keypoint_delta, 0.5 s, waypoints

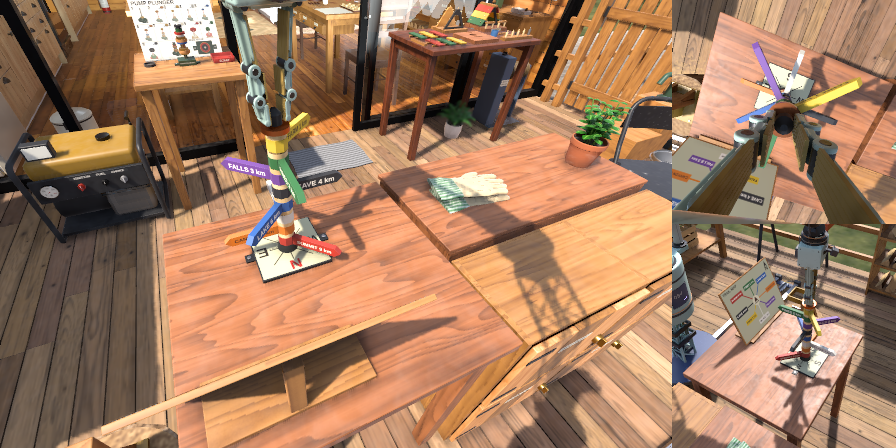R -108 244 576, 0 100 0, 80 0 60, 27. Base. Camera 617, 2 68 74, 100 -3 0

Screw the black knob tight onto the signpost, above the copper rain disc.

R500501500490500493510500507 B500500500
